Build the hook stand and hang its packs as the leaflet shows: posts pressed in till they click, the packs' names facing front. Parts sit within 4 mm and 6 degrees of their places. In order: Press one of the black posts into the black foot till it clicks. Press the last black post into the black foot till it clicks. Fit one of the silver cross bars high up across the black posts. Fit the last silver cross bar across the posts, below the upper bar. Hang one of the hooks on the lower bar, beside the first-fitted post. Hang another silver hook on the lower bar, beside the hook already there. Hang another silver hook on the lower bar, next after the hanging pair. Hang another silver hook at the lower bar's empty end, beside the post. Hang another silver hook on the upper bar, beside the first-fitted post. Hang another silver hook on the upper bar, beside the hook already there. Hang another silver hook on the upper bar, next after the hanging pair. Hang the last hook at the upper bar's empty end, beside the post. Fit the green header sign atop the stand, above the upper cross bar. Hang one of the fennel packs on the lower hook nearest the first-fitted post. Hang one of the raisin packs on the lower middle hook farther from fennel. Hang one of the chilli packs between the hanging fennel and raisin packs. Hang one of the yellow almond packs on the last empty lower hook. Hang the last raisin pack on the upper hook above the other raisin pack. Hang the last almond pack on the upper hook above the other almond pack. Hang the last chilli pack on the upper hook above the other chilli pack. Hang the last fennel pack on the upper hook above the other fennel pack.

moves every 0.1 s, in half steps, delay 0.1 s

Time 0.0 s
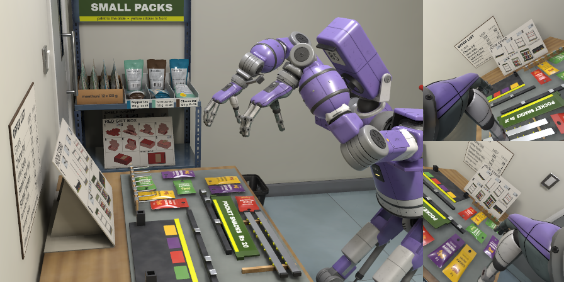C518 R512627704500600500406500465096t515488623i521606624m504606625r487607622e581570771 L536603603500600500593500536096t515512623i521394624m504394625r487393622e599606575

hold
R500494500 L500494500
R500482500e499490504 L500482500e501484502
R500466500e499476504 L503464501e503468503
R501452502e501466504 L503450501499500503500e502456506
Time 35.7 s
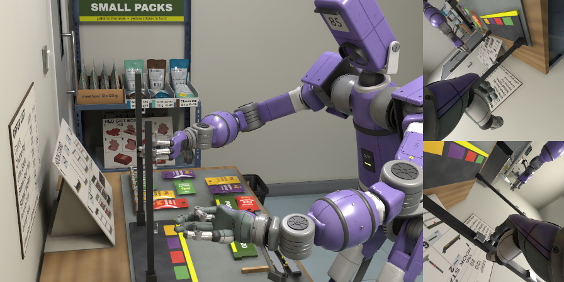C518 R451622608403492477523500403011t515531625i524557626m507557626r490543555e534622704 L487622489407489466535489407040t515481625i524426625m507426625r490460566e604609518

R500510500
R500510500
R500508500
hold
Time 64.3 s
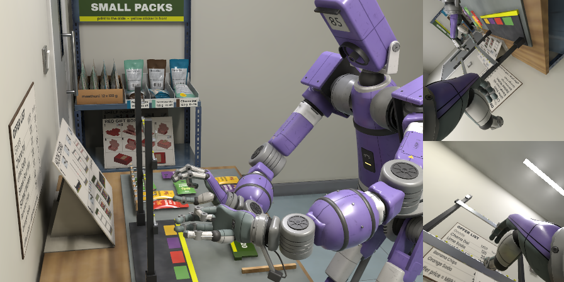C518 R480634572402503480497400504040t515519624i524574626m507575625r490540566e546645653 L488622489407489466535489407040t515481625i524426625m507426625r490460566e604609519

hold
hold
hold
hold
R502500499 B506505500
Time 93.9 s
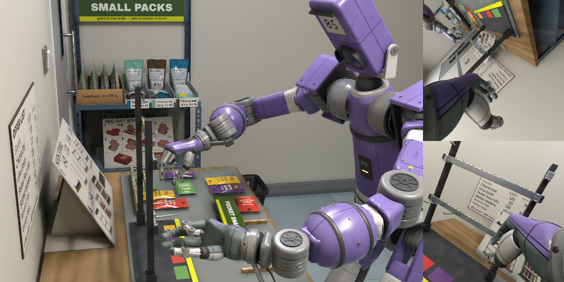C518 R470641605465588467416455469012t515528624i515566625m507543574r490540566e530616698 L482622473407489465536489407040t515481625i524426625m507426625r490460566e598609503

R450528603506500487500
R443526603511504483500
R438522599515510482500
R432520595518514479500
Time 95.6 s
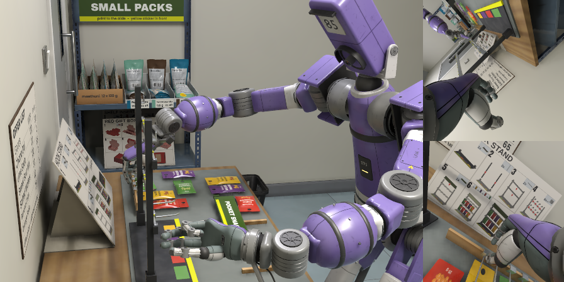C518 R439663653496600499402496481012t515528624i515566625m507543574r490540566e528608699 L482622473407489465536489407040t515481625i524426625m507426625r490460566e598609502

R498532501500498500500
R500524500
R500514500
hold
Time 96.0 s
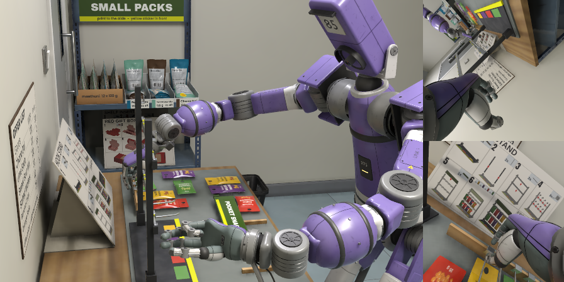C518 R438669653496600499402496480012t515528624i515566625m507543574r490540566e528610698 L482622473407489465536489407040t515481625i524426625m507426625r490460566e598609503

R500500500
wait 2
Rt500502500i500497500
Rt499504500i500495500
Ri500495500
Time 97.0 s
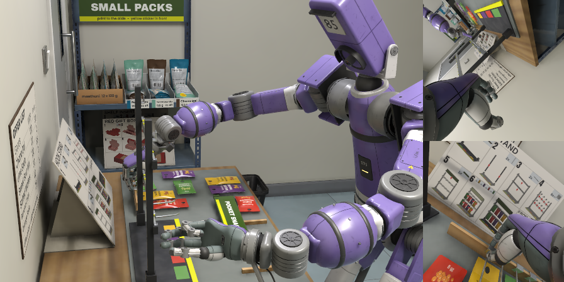C518 R438669653496600499402496480002t515534624i516558626m507544574r490540566e528611698 L482622473407489465536489407040t515481625i524426625m507426625r490460566e598609503

Rt500501500i500497499
Rt501505498i501493497m500500499r500500499
R500500500t501509497i502490496m500500497r500500497
Rt501511496i502489495
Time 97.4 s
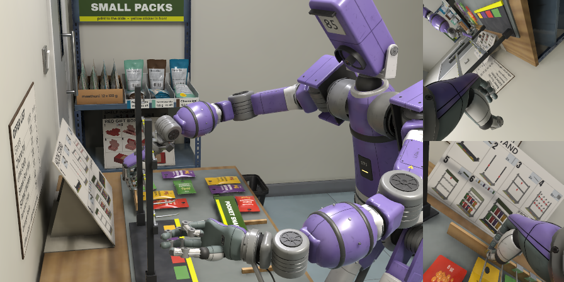C518 R438669653496600499402496480000t515535624i516557626m507544574r490540565e528611698 L482622473407489465536489407040t515481625i524426625m507426625r490460566e598609503

Ri502488496m500500497r500500497
Rm500500497r500500497
R500500500m500500497
Rm500500497r500500497
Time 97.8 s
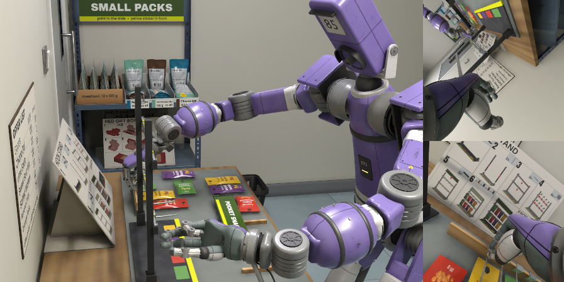C518 R438669653496600499402496480000t515535624i516556626m507544570r490540561e528611698 L482622473407489465536489407040t515481625i524426625m507426625r490460566e598609503

hold
Rm500500497r500501497
hold
Rm500500497r500501498
hold
Rm500501498r500501499
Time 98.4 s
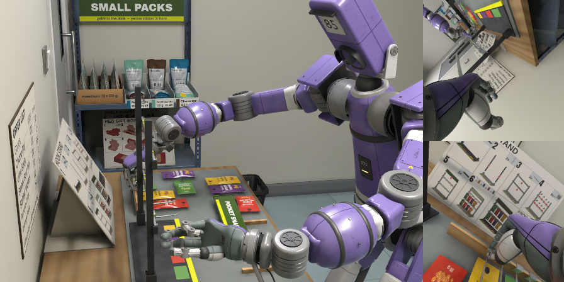C518 R438669653496600499402496480000t515535624i516556626m507544565r490541557e528611698 L482622473407489465536489407040t515481625i524426625m507426625r490460566e598609503

hold
R500490500
R502468499
R508446493501502502500
R522436479500502506500
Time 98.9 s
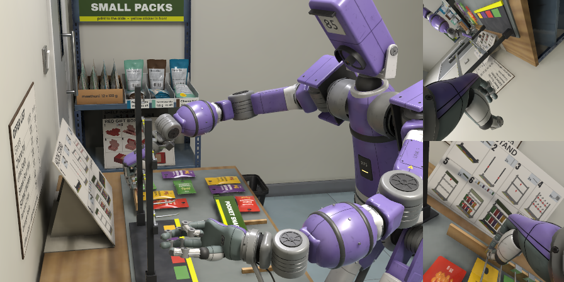C518 R438667653496600499402496480000t515535624i516556626m507545564r490542556e528610698 L482622473407489465536489407040t515481625i524426625m507426625r490460566e598609503

R542438457499502509500
R561444433497504514500
R571450415497504516500
R571452409498504518500e496500495
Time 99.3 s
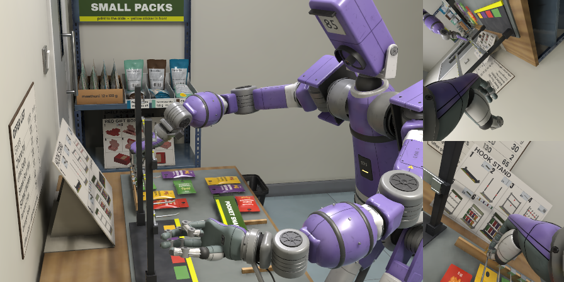C518 R446654645489599499402489482000t515535624i516556625m507545563r490542556e530606703 L482622473407489465536489407040t515481625i524426625m507426625r490460566e598609503

R567452404495504517500e486504479
R565454402495502517500
R564454399497500516500
R557454397497498514500
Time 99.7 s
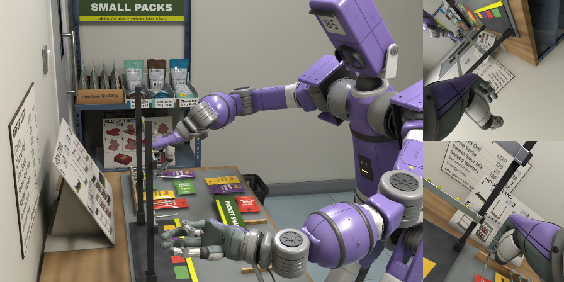C518 R460644625476597496404476485000t515535624i516556625m507545563r490542556e528608699 L482622473407489465536489407040t515481625i524426625m507426625r490460566e598609503

R554454396498498513500
R553456394498498513500e464514411
R546456392498496513500e467508403
R537460391498494511500e472506398
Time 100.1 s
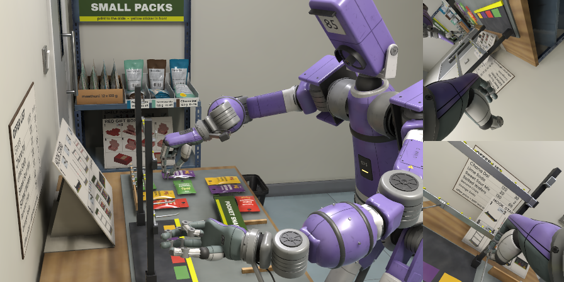C518 R471634603466594494408465485000t515535624i516556625m507545563r490542556e521612684 L482622473407489465536489407040t515481625i524426625m507426625r490460566e598609503

R512470398497494510500e478502404
R466488417498496507500e486498424
R433500443e493494450
R430510470
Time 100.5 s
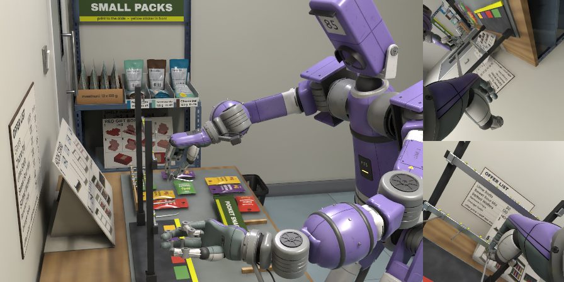C518 R472628582459591492411458482000t515535624i516556625m507545563r490542556e516613665 L482622472407489465536489407040t515481625i524426625m507426625r490460566e598609502

R449510488
R473506497
hold
hold
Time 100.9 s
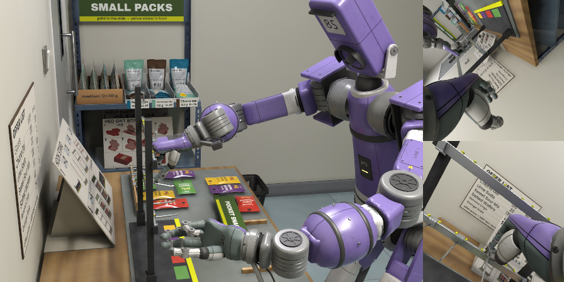C518 R461629578459591492411458482000t515535624i516556625m507545563r490542556e515612660 L482622473407489465536489407040t515481625i524426625m507426625r490460566e598609503

R501502502
hold
hold
hold
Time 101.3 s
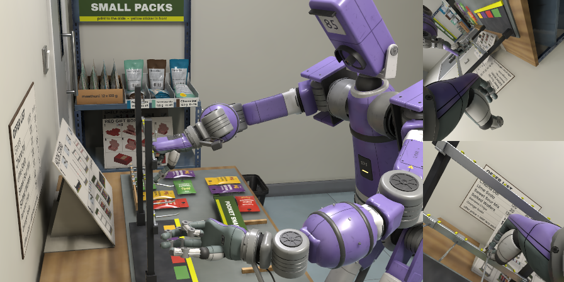C518 R461630578459591492411458482000t515535624i516556625m507545563r490542556e515612660 L482622473407489465536489407040t515481625i524426625m507426625r490460566e598609503

R500502500
R498506501t502511497i502489496m500500499r500501499
R497510499501500502500
R497512499
R499510498
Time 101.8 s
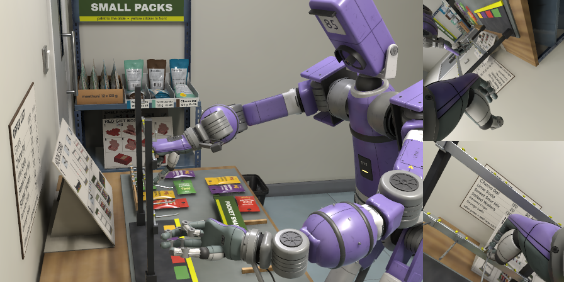C518 R461631578458591492411458482000t515535624i516556625m507545563r490543555e516613660 L482622473407489465536489407040t515481625i524426625m507426625r490460566e598609503

hold
R496502499499500498500
R490500497500500494500
R486500497504500482500
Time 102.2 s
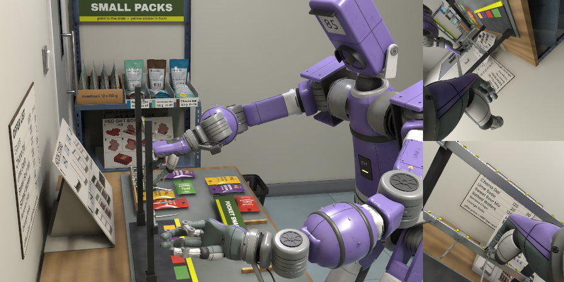C518 R460632578459591492411458482000t515535624i516556626m507545563r490543555e516613660 L482622473407489465536489407040t515481625i524426625m507426625r490460566e598609503

R486498497508502469500
R487500498508500463500
R489504498506500464500
R493508498506500468500
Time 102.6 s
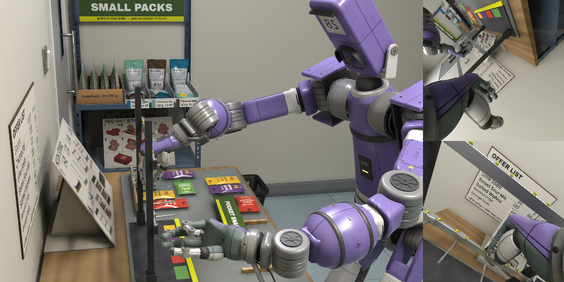C518 R458633577480598496404480481000t516535624i516556625m507545563r490543555e514610655 L482622472407489465536489407040t515481625i524426625m507426625r490460566e598609503

R495508498505500477500
R497510499503500486500
R498512501502500493500e499492496
R500510500
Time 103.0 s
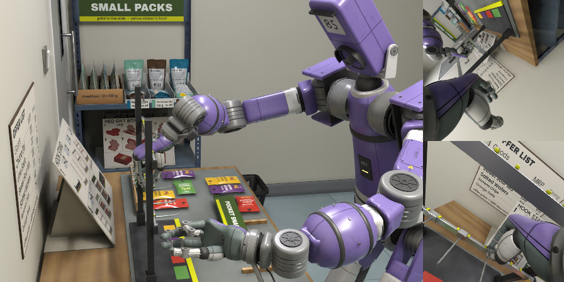C518 R458635577495600499402495480000t516535624i516556625m507545563r490543555e514607650 L482622473407489465536489407040t515481625i524426625m507426625r490460566e598609503

hold
R500504500
hold
hold
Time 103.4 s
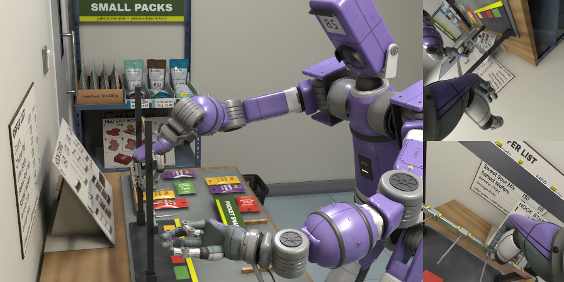C518 R458636577496600499402496480000t516535624i516556625m507545563r490543555e514606650 L482622473407489465536489407040t515481625i524426625m507426625r490460566e598609503

R500500500499500498500
hold
hold
hold
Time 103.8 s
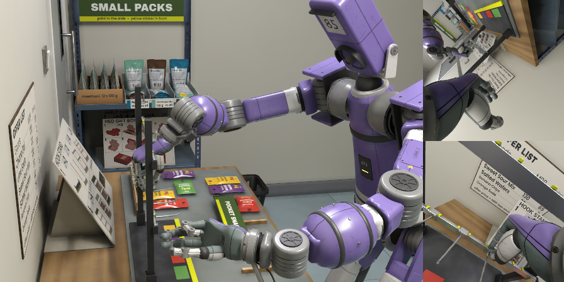C518 R458636577496600499402496480000t516535624i516556625m507545563r490543555e514607650 L482622473407489465536489407040t515481625i524426625m507426625r490460566e598609503

hold
hold
hold
hold
hold
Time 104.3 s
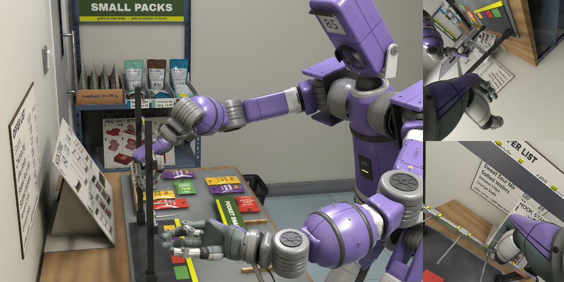C518 R458636577496600499402496480000t516535624i516556625m507545563r490543555e514607650 L482622473407489465536489407040t515481625i524426625m507426625r490460566e598609503

Rt501508498i501492498
Rt500502499i500498499
Rt500499500i500501500
Rt500498500
Rt500498500i500502500
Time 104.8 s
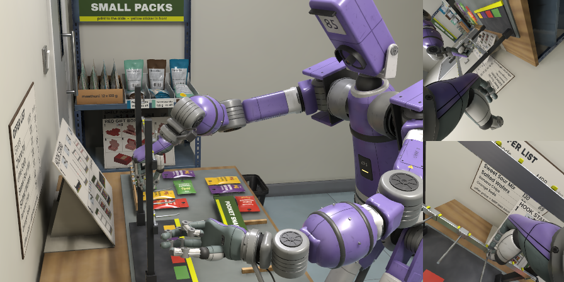C518 R458636577496600499402496480002t515534624i516557626m507545563r490543555e514607650 L482622473407489465536489407040t515481625i524426625m507426625r490460566e598609503

Rt500498500i500502500
Rt500494500i499508500m500500502r500499502
Rt500496500m500499505r500498506
Rm500497506r500498507
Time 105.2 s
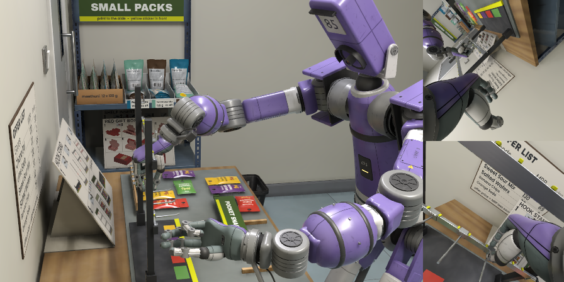C518 R458636577496600499402496480007t515531624i516560626m507545563r490543556e514607650 L482622473407489465536489407040t515481625i524426625m507426625r490460566e598609503

Rm499499506r500498506
R501498502501500504500r500499505
R503486501499500515500m500501504
R510476503495500527500m500501503r500500502
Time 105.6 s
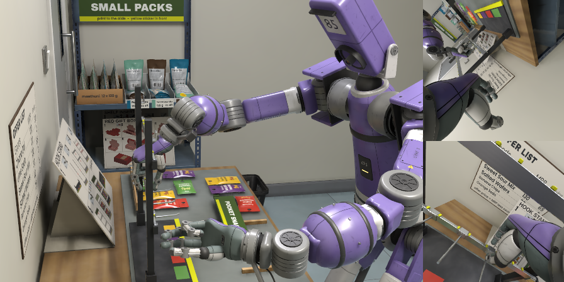C518 R458636577495600499402495480011t515528624i515566626m506543570r490540564e514607650 L482622473407489465536489407040t515481625i524426625m507426625r490460566e598609503

R532474508492500532500m500500502
R554482519492500532500m500500502r500500501
R563496545495500527500
R554510574500498517500
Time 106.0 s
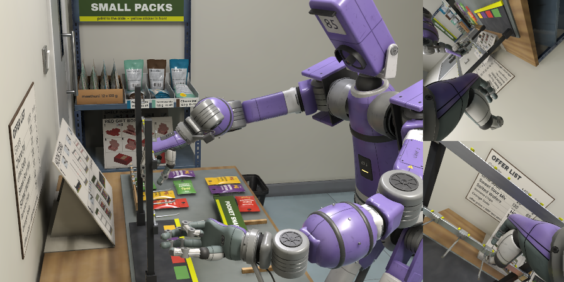C518 R463631579474596495405474481012t515528624i515566626m506543573r490540566e515610658 L482622473407489465536489407040t515481625i524426625m507426625r490460566e598609503

R527524599503498503500e518504604
R496532612507498491500e521490607
R476536617509498484500e526482603
R470534613507498485500e532480595
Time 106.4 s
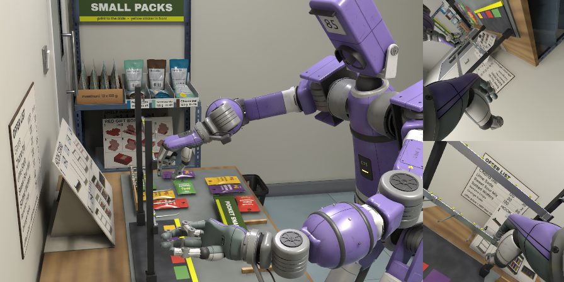C518 R470635598469595496407469479012t515528624i515566626m506543574r490540566e519611679 L482622473407489465536489407040t515481625i524426625m507426625r490460566e598609503

R467532610505500485500e535478585
R462532613505500485500e537476578
R456530609503500486500e534474566
R448530610502500489500
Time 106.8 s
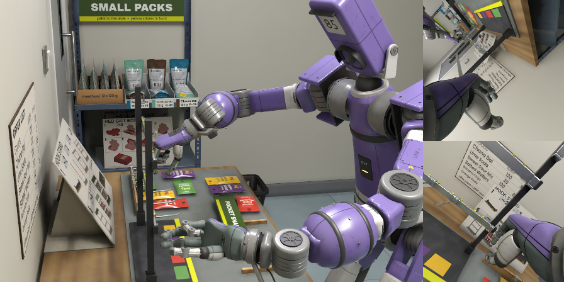C518 R464642621479598500405480477012t515528624i515566626m506543574r490540566e526607697 L482622473407489465536489407040t515481625i524426625m507426625r490460566e598609503

R442530606502502489500
R438528601500502489500
R433526598499502490500
R430528595499504490500
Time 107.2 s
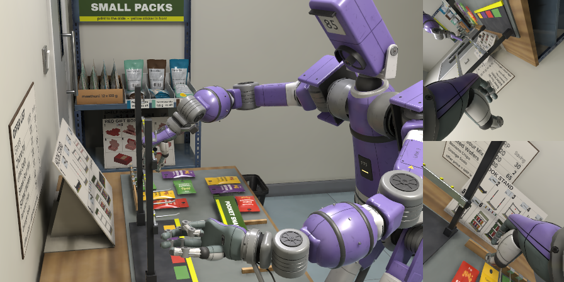C518 R452648643488599501403489477012t515528624i515566626m506543574r490540566e531603706 L482622473407489465536489407040t515481625i524426625m507426625r490460566e598609502

R430536584497504491500
R437546567497504492500
R461554539499502496500
R483556517
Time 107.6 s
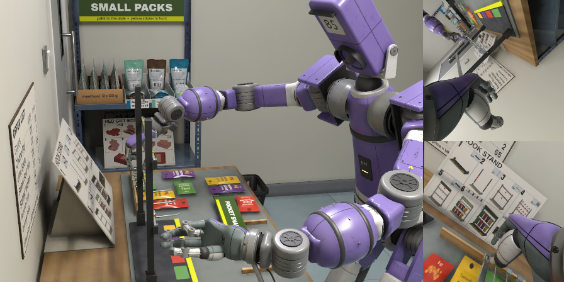C518 R439656661496600499402496480012t515528624i515566626m506543574r490540566e530605704 L482622473407489465536489407040t515481625i524426625m507426625r490460566e598609502

R497536503
R501514502
hold
hold
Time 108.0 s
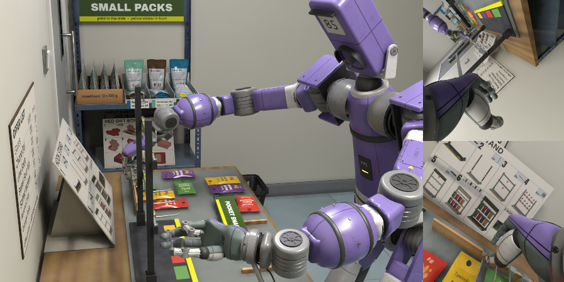C518 R437663664496600499402496480012t515528624i515566626m506543574r490540566e529608702 L482622473407489465536489407040t515481625i524426625m507426625r490460566e598609502

R501500497
hold
hold
R500502500
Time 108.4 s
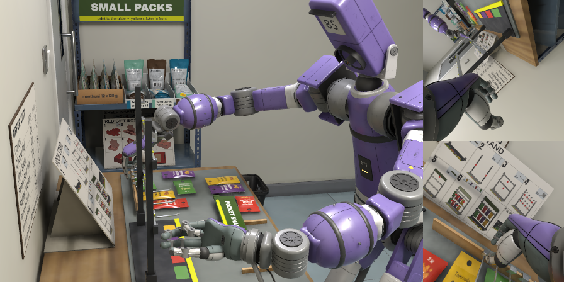C518 R437663664496600499402496480012t515528624i515566626m506543574r490540566e529608702 L482622473407489465536489407040t515481625i524426625m507426625r490460566e598609502

R498514501e499498496
R498528501
R497530499
R500528500
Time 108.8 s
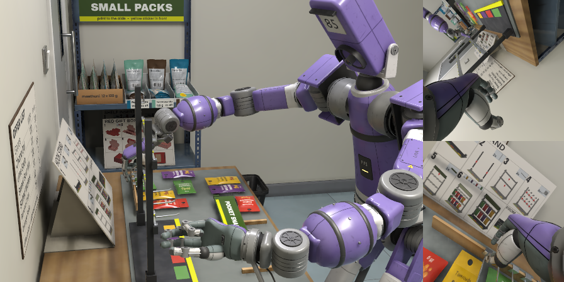C518 R436667664496600499402496480012t515528624i515566626m506543574r490540566e529608701 L482622473407489465536489407040t515481625i524426625m507426625r490460566e598608503

R500512500
hold
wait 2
Rt500504500i501493499
hold
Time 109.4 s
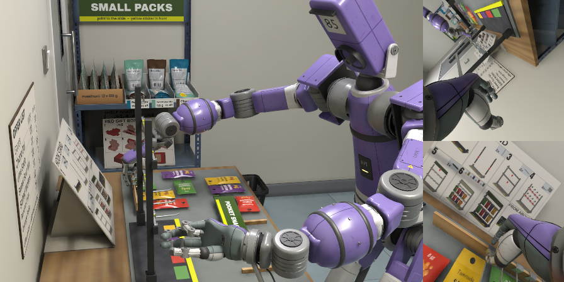C518 R436669664496600499402496480012t515528624i515566626m506543574r490540566e529609700 L482622473407489465536489407040t515481625i524426625m507426625r490460566e598609503

Rt500504500i500494500
Rt500504500i500496500
Ri500496500
Rt500504500i501495500
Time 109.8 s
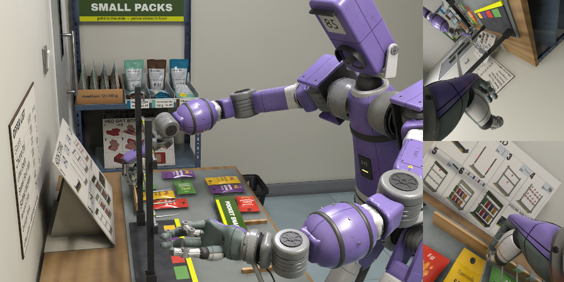C518 R436669664496600499402496480003t515533624i516559626m506543574r490540566e529609700 L482622473407489465536489407040t515481625i524426625m507426625r490460566e598609503

Rt500504500i500499500
Rt500502499i501497499
Rt500506498i501493497m500500499r500500498
Rt501510497i502488496m500500497r500500497
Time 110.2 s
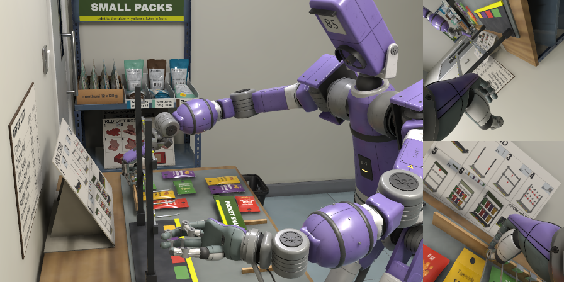C518 R436669664496600499402496480001t515535625i516558626m506543574r490540566e529609700 L482622473407489465536489407040t515481625i524426625m507426625r490460566e598609503

Rt501510497i502488496
Rt501511497m500500497r500500497
Rm500500497r500500497
Rm500500497
